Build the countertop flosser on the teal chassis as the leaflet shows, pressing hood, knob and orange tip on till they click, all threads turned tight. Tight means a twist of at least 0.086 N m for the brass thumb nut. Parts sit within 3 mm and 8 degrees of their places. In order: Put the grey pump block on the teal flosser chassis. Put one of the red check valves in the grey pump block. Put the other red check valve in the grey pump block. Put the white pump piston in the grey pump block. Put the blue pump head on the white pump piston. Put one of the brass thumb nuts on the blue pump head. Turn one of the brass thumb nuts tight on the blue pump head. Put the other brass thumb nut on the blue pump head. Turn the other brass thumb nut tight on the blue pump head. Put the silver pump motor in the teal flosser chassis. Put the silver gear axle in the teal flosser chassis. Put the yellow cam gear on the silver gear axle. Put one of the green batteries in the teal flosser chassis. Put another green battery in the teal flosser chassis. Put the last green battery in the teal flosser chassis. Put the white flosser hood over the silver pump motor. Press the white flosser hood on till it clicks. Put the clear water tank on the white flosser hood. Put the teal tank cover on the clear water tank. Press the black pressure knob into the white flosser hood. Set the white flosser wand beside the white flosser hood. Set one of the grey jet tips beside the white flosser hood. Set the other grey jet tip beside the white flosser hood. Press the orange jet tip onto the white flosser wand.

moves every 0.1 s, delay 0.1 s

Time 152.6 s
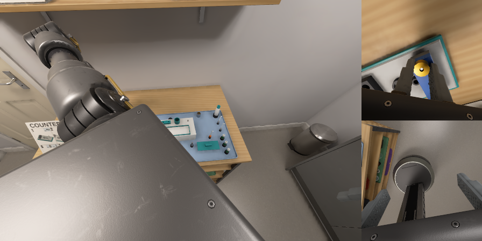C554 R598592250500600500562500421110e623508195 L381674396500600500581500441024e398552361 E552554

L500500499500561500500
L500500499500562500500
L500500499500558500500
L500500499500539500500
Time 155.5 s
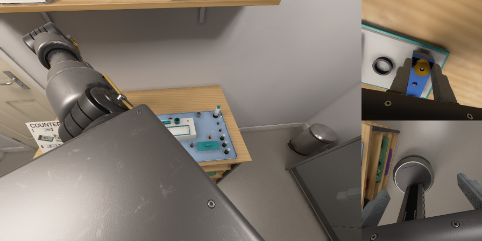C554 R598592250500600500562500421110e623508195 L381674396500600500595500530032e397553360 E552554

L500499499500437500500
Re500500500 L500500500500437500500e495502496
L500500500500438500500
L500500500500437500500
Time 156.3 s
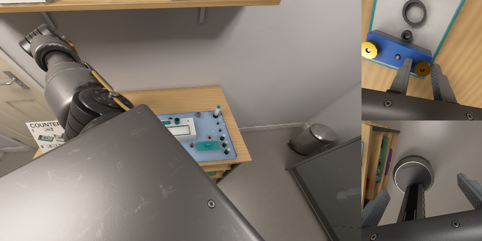C554 R598592250500600500562500421110e623508195 L381674396500600500463500593032e395553358 E552554

L500500499500437500500
L500500500500437500500
L500500500500437500500
L500499500500438500500e495505495
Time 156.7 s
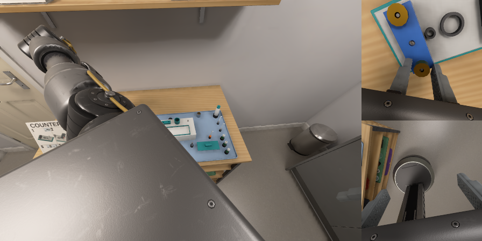C554 R598592250500600500562500421110e623508195 L381674396500600500407500537032e394554358 E552554

L500499500500437500500
L500500500500440500500
L500500499500444500500
L500500499500451500500e495506494
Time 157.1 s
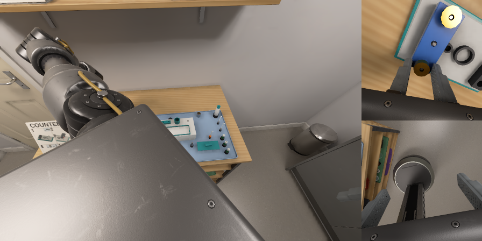C554 R598592250500600500562500421110e623508195 L381674396500600500409500458032e393555356 E552554

L501500500500468500500
hold
L500500499
L500500500500500500487
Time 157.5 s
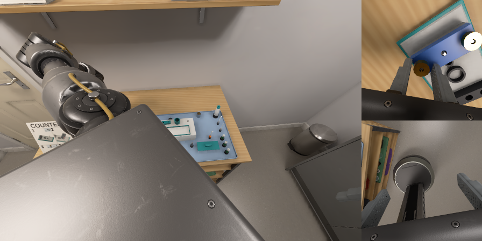C554 R599592250500600500562500421110e623508195 L381675396500600500438500422032e391557354 E552554

hold
hold
hold
L500499499500505500500
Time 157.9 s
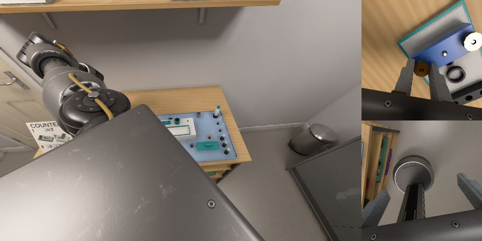C554 R598592250500600500562500421110e623508195 L381675396500600500438500422024e391557354 E552554

L500499499500524500500
L500499499500544500492
L500499499500556500500
L500499500500560500500
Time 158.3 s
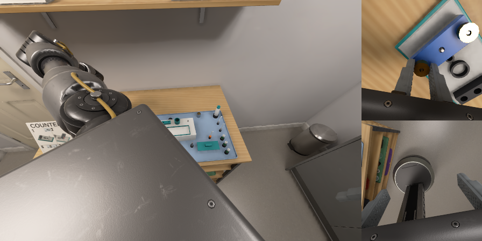C554 R599592250500600500562500421110e623508195 L381675396500600500419500441024e392556355 E552554

L500499500500560500500
L500499500500559500500
L500499500500560500500
L500499500500560500500
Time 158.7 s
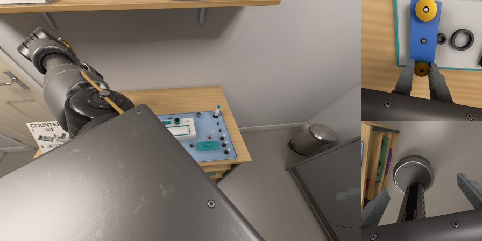C554 R599592250500600500562500421110e623508195 L381675396500600500401500515024e394555357 E552554

L500499500500559500500
L500499499500559500500
L500499499500560500500
L500499499500560500500e501500501
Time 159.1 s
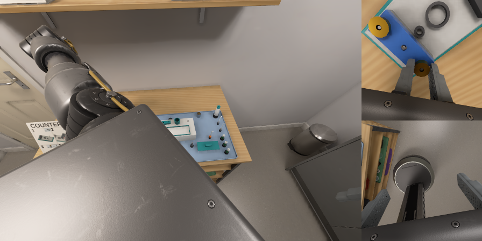C554 R599592250500600500562500421110e623508195 L381675396500600500440500580024e395554358 E552554

L500499499500560500500
L501499499500559500500
L501499499500560500500
L501499499500560500500
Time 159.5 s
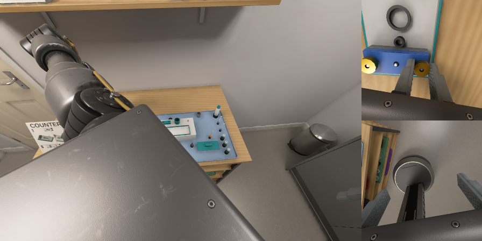C554 R599592250500600500562500421110e623508195 L381674396500600500514500599024e396553359 E552554

L501499499500561500500
L500499499500560500500
L500499499500561500490
L500500500500556500490
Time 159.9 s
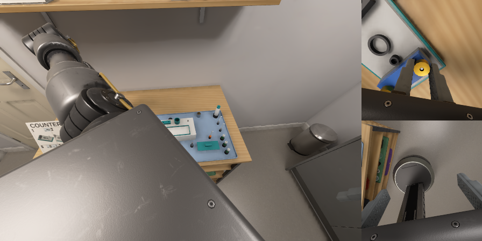C554 R598592250500600500562500421110e623508195 L381674396500600500579500561024e397553360 E552554

L500500500500537500500
hold
hold
hold
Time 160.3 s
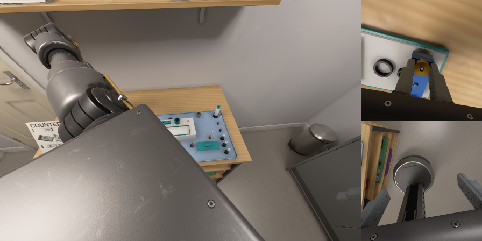C554 R598592250500600500562500421110e623508195 L381674396500600500599500515023e398553361 E552554

L500500499500501500504
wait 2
L500500499500515500500
L500500499500527500500
L500500500500525500500
L500500500500513500490
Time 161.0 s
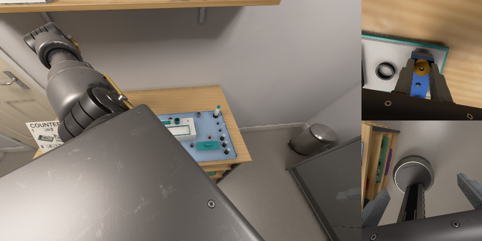C554 R598592250500600500562500421110e623508195 L381674396500600500600500499025e398552361 E552554

hold
hold
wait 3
L500500500500500500512
hold
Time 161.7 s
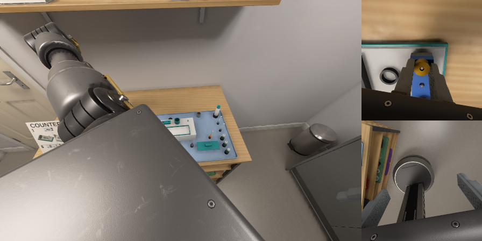C554 R598592250500600500562500421110e623508195 L381674396500600500599500488024e398552361 E552554

hold
hold
L500495500
L501486500e492490493
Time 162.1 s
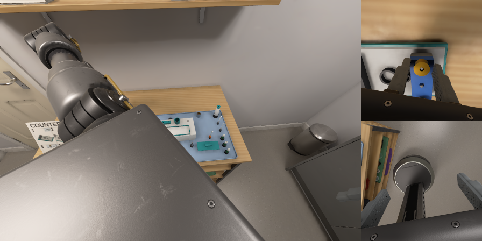C554 R598592250500600500562500421110e623508195 L381675396500600500599500488036e398553361 E552554

L506479500e490484490
L517478500e492482491
L531482499500499500500
L546487499500498500500
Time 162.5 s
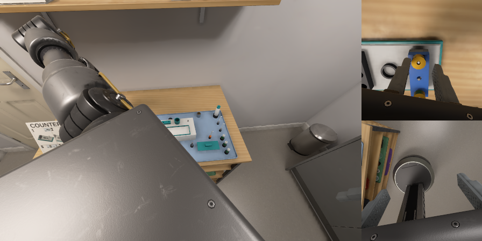C554 R599592250500600500562500421110e623508195 L384668396500600500599500488036e395547358 E552554

L557493500500498500503
L562498500500498500500
L564500500500497500500
L563501500499497500500
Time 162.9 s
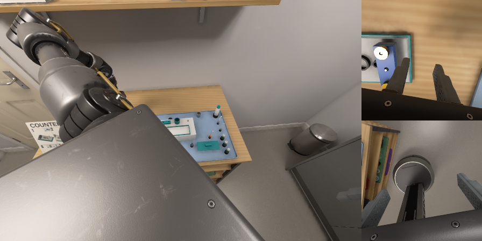C554 R598592250500600500562500421110e623508195 L403665396500600500600500490039e395545358 E552554

L563500500499497500500
L564501500500497500500
L564501500500497500500
L563501500500497499500
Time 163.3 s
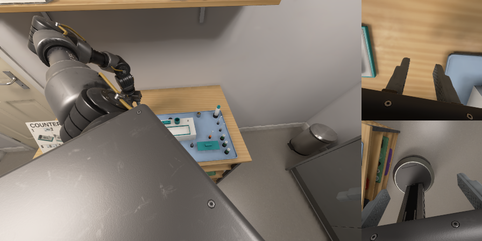C554 R599592250500600500562500421110e623508195 L427665396500600500600500494039e400551362 E552554

L563501499500497500500
L563501499500497500500
L564501499500497500500
L563501500500497500500
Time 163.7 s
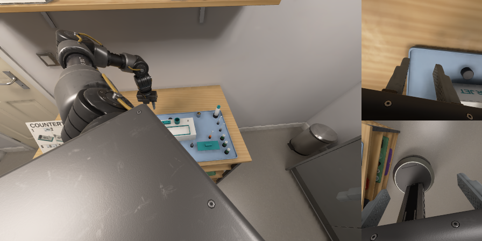C554 R599592250500600500562500421110e623508195 L450665395500600500600500498039e408561368 E552554

L563501500500497500500e542525518
L563501500
L563500500500498500500
L563501499500497500500
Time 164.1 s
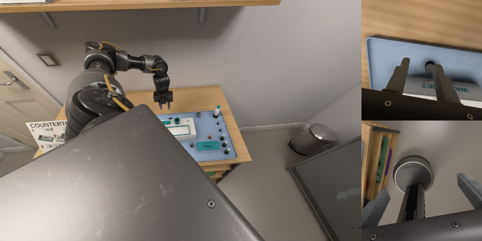C554 R599592250500600500562500421110e623508195 L474666395500600500600500502039e424571375 E552554

L564501499500497500500e556513513
L563501499500497500500e560502513
L563500500500497500500e562495511
L563500500500497500500e562498506
